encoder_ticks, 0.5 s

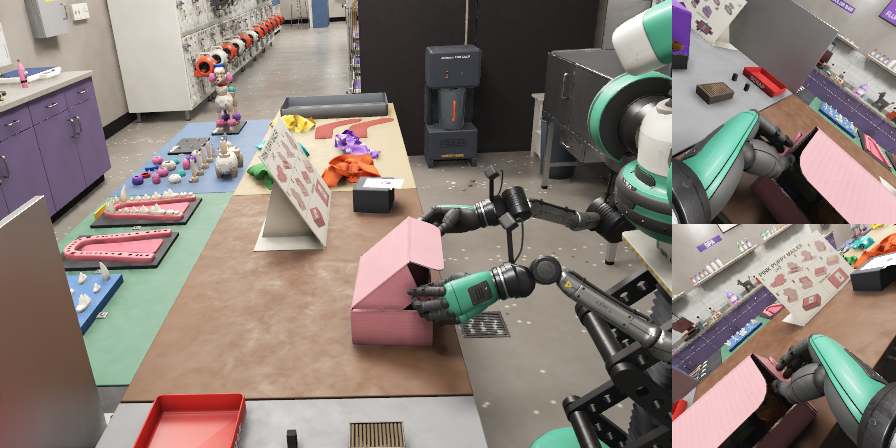R joints -2 20 -22 131 -25 -54 116, 508 -118 924, 73 57 -38, 61 -79 -1, 11, tips 16 32 125, 21 61 126, 3 56 127, -12 56 121, -27 53 109. L joints -2 13 -19 129 -23 -51 107, 517 116 919, 72 -58 -39, -62 -78 1, 10, tips 16 -35 125, 22 -60 128, 4 -59 125, -13 -57 121, -27 -54 109. Torso joints 239. Base. Camera 564 1059 1476, 10 -91 -40, -99 -9 -5
2028,2275,1796,3544,1758,1439,3370,11,16,32,125,21,61,126,3,56,127,-12,56,121,-27,53,109,2020,2200,1831,3521,1789,1471,3270,10,16,-35,125,22,-60,128,4,-59,125,-13,-57,121,-27,-54,109,239,0,0,2048

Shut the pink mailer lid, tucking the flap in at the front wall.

2016,2614,1941,3630,2187,1462,3227,66,15,5,124,21,89,125,4,88,125,-12,86,122,-28,89,109,2004,2500,1956,3594,2187,1490,3138,31,15,-24,125,21,-70,126,4,-70,125,-13,-69,121,-27,-72,109,238,0,0,2048
